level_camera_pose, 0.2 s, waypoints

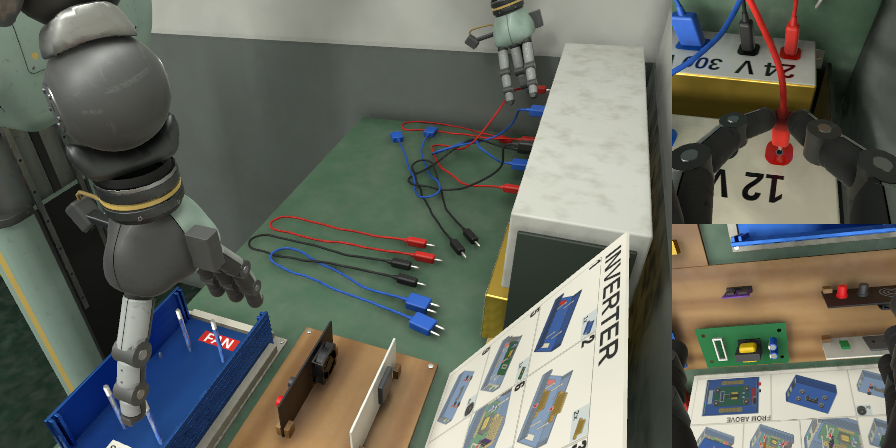R -158 351 339, 0 100 0, 42 0 91, 126, tips 0 -75 145, 23 74 147, 0 74 147, -23 74 147. L 363 412 1058, 31 93 -22, 43 6 90, 7, tips 0 11 144, 23 -80 144, 0 -13 146, -23 -87 142. Base. Camera 567, -4 57 82, 100 7 0
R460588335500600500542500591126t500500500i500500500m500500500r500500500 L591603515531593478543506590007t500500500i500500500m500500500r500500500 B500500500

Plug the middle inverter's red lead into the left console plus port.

L593603514531593479543506590000t500468479m500547463r500497498 B500500499
